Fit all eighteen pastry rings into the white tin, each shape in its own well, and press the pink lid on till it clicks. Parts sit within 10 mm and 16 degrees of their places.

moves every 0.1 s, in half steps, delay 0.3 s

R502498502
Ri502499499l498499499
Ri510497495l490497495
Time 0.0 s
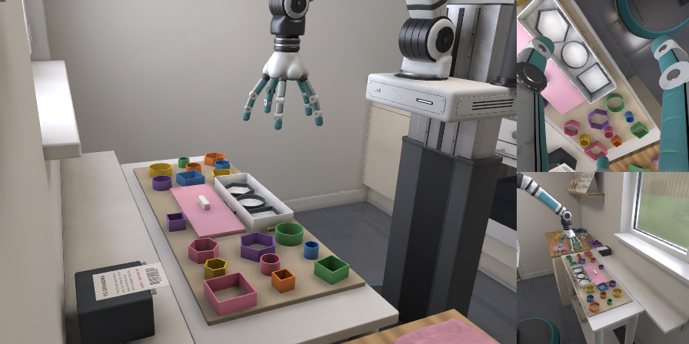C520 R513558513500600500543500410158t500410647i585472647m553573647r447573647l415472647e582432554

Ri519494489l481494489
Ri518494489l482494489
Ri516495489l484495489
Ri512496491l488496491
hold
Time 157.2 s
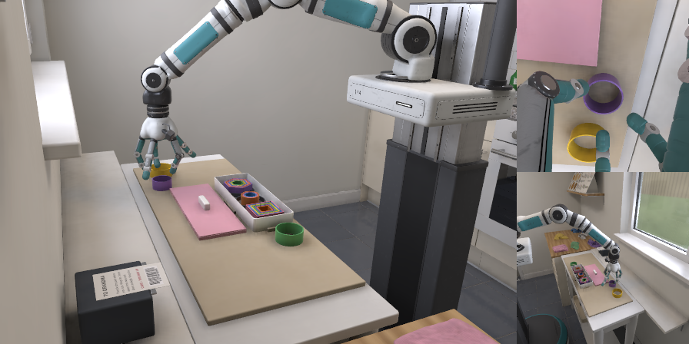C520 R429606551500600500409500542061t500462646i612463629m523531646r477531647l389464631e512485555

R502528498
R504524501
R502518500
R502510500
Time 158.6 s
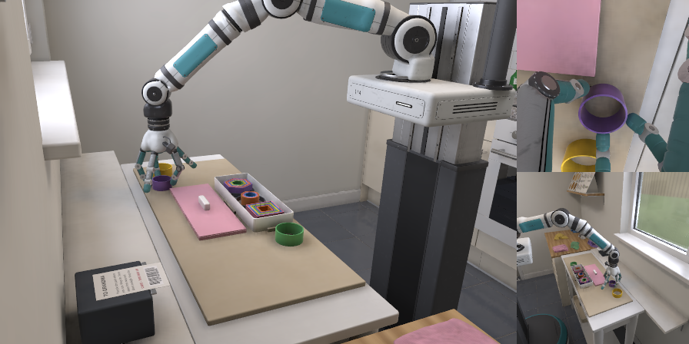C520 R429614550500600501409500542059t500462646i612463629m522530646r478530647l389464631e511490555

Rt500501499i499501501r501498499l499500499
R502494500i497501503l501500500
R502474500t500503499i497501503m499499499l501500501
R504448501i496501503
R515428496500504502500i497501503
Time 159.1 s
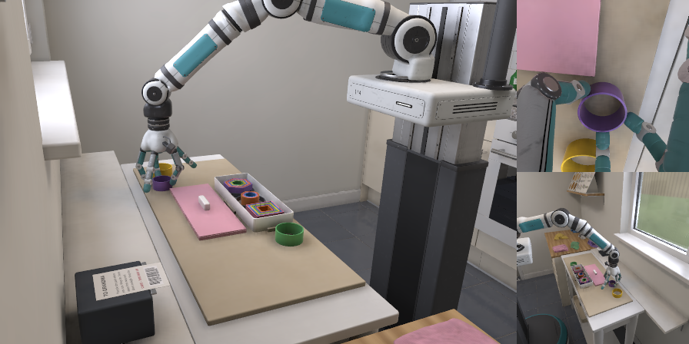C520 R429614550500600501409500542054t500463647i612464629m520528647r480528647l389464631e511490555

R532422489500510500500t500502500l499500499
R561444475500516500500
R584474465500520500500i500500499
R595492462500522498500i501500499l501500501
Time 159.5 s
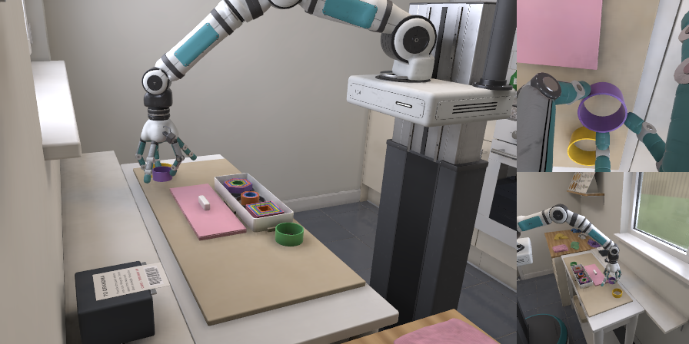C520 R430605550499600500410499543054t500464646i608465633m520528646r480527647l391464632e513482555

R597498462498524498500i501500499l502501502
R595500462498526500500i499500501m500498500l502500501
R595498462500526500500l500500499
R595498462500526498500
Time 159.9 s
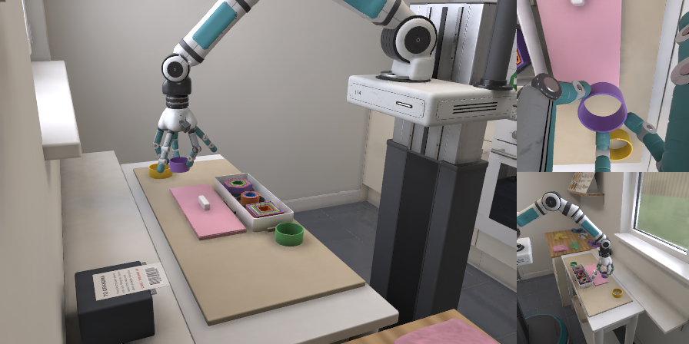C520 R446598543499600501416499555054t500464647i608465634m520528646r480527647l390464632e521466551

R597498462498524498500l501500501
R597498462498522500500
R595498464500522500500
R588504465500520498500
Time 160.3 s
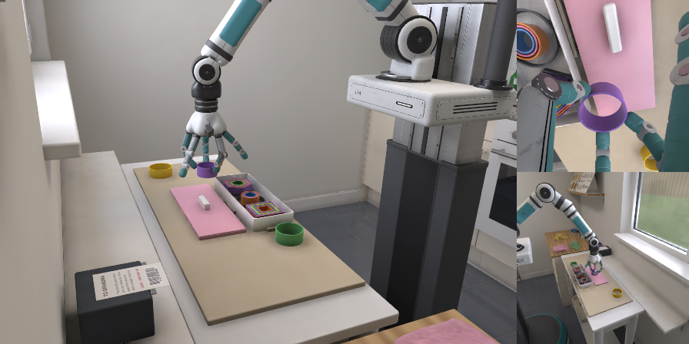C520 R466598534499600500429499570054t500464647i607465634m521528647r480527647l392465633e530456546

R578510470498514498500
R554520480
R530526490500502500500
R510518498
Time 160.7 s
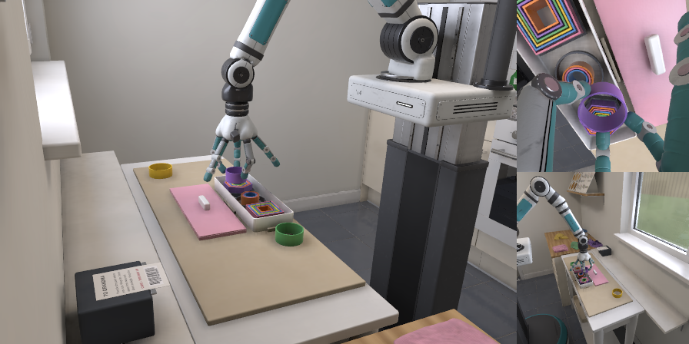C520 R486598526499600500441499581054t500464647i607465635m521527647r480527647l393465635e538449542

Rm498499499
R502498502
hold
hold
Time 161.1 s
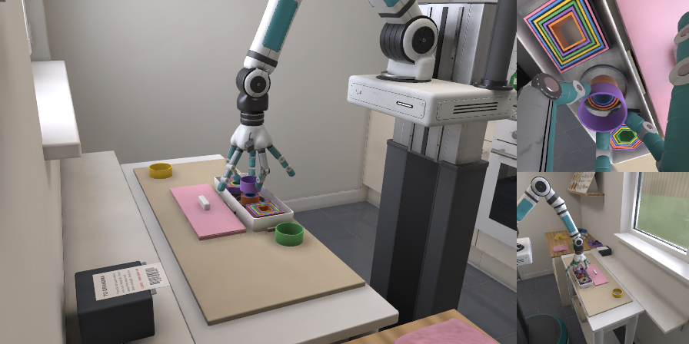C520 R494603522500600500444499583054t500464647i607465635m521527647r480527647l394465635e538450538

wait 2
R499500504
hold
R502498502
hold
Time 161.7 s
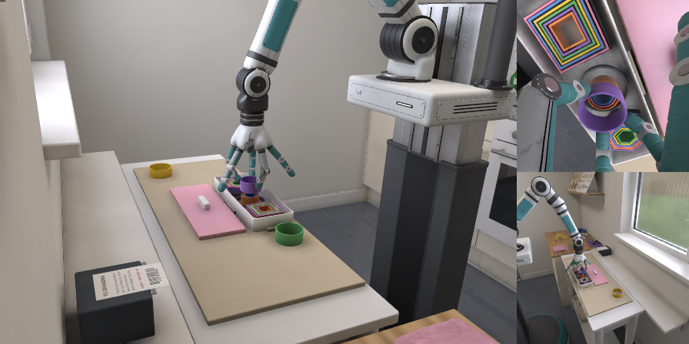C520 R494603522500600500444500583053t500464647i607465635m520528646r480527647l394465635e538450539

hold
R500504502498500498500
R499510504497500495500
R499514504
R500514502
R500514502t500503499m500499500
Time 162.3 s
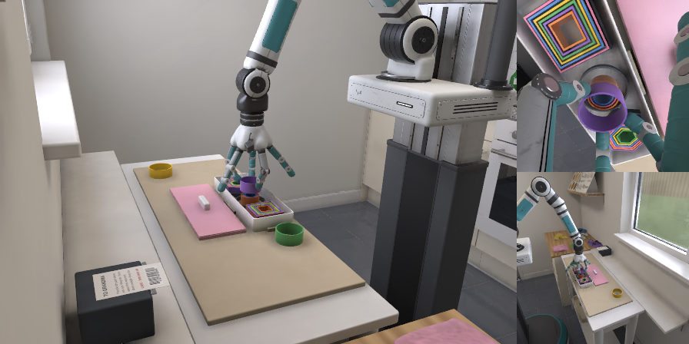C520 R494603522500600500444500583053t500464647i607465635m520528646r480527647l394465635e538450539

R500514502
R502516502
R504518503
R502518502
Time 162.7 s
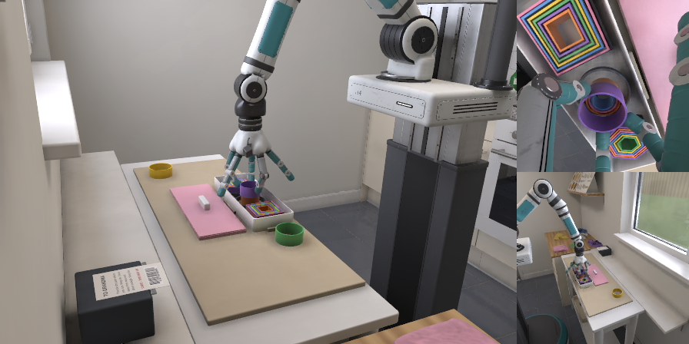C520 R493607523502600499444502583053t500464647i607465635m520528646r480527647l394465635e535453538

R500518500
R500516500
R502510502
hold
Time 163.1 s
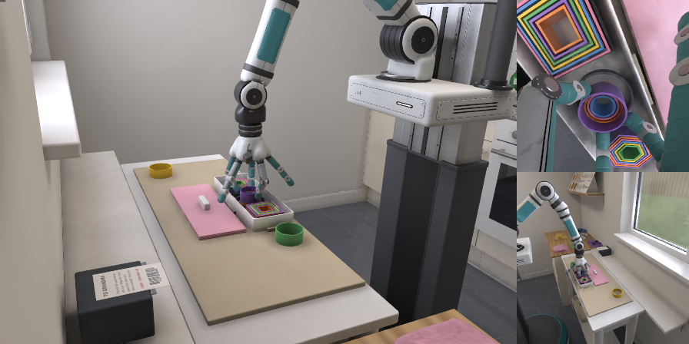C520 R494611523502600499444502583054t500464646i607465635m520528647r480528647l394465635e533455538

R502500502
hold
hold
Rt500502500r501499500
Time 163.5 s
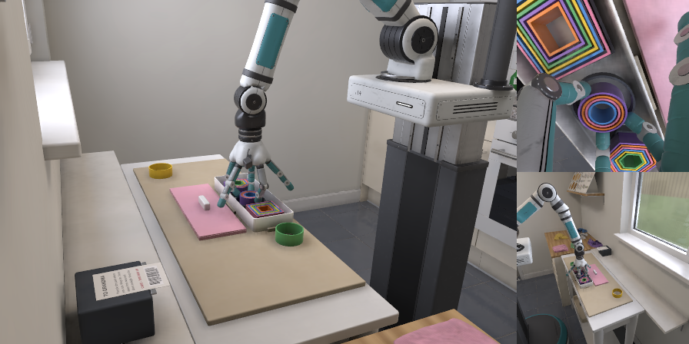C520 R494613523502600499444502583054t500464646i607465635m520528647r480528647l394465635e531457537

Rt500501500m500499500
Rt500499500m500501500r499500500
Rm501501500r499501500
Rt500499500m501501500
Rt500499500m501501500r499501500
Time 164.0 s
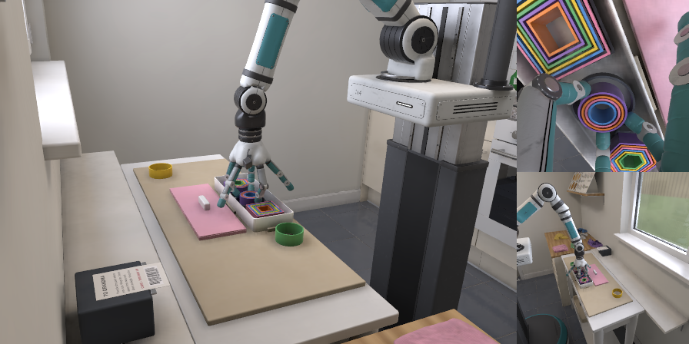C520 R494613523502600499444502583055t500463647i607465635m521528647r480528647l394465635e531457537

Rt500497500m502503500r498503500
Rt500495500i502499498m503505500r496506500l498499498
Ri504499496r497505500l496499496
Ri505499496m502503500l495499496
Rl495499496
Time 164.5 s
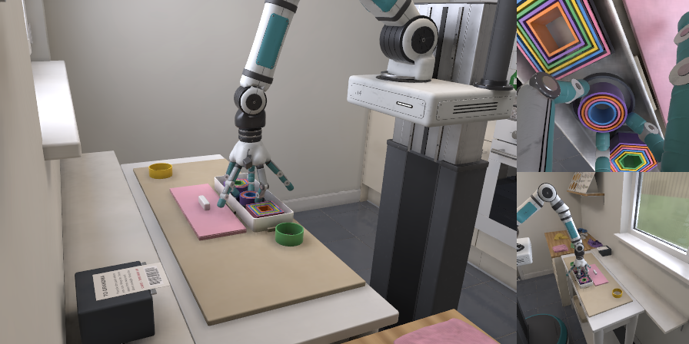C520 R494613523502600499444502583060t500461647i607465635m522530647r478530647l394465635e531457537

Ri502499498
R502494502
R502474502i501500499
R503454496i504499497
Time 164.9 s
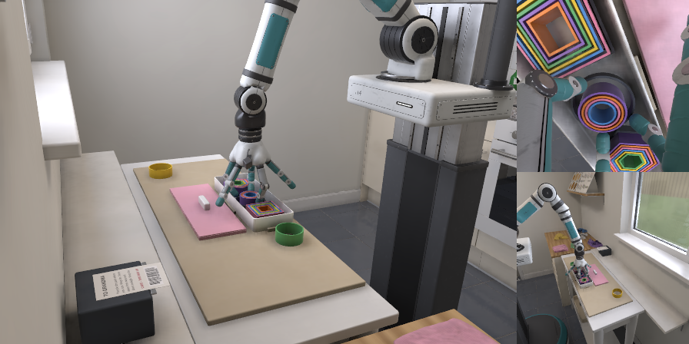C520 R494613523502600499444502583068t500458647i612464630m525534647r475534647l388464630e531457537

R516446472500502500500i504499496
R531452446502506500500i502499498
R542470428502508500500
R545488418500508500500
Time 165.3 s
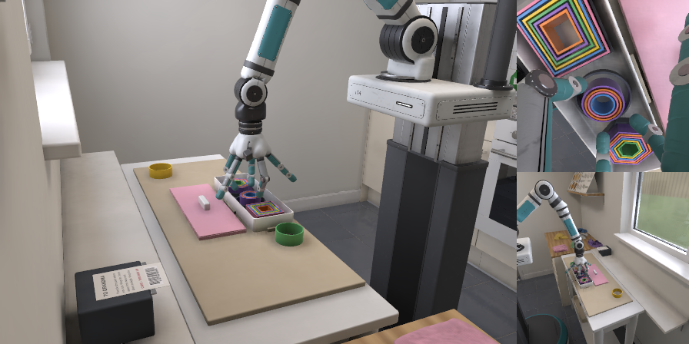C520 R494607522501600499444502583068t500458647i612464630m525534647r475534647l387463629e534454538

R548496414500508500500
R546498414500510500500
R547498416500510502500
R547500418498508502500
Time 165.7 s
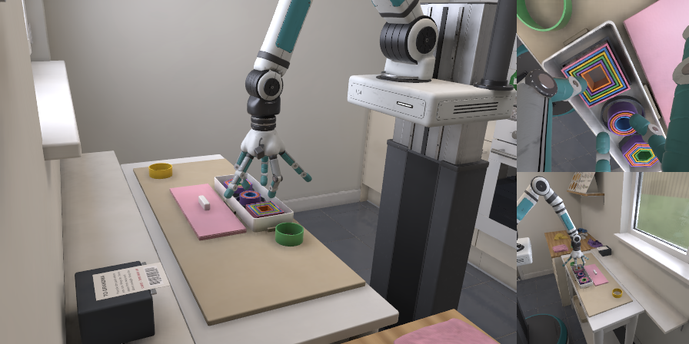C520 R503602505501600500449501586068t500458647i613463629m525534647r475534647l387463629e543449531

R545504422498506500500
R537508431500506500500
R525514453
R516520474498502500500
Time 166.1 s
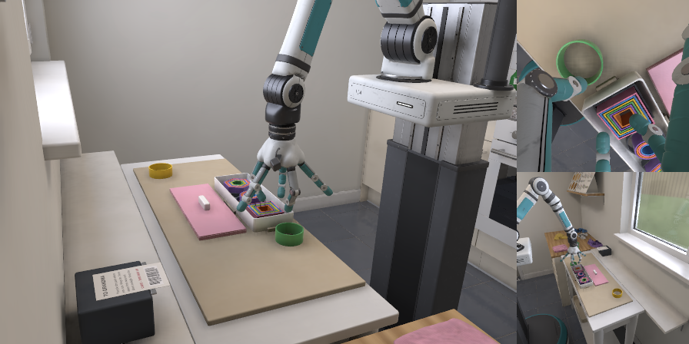C520 R512602486500600500455500589068t500458647i613463629m525534647r475534647l387463629e549450520

R507514491
hold
hold
hold
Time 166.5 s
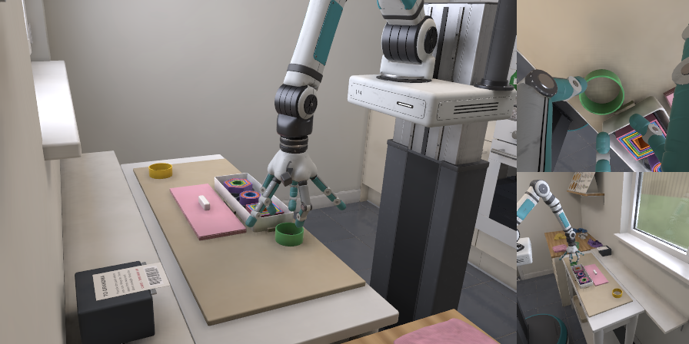C520 R517605477500600501457499590068t500458647i613463629m525534647r475534647l387463629e551453513

hold
R500516500t500499500m501501500r499501500
R500534500
R502540500
R502534502
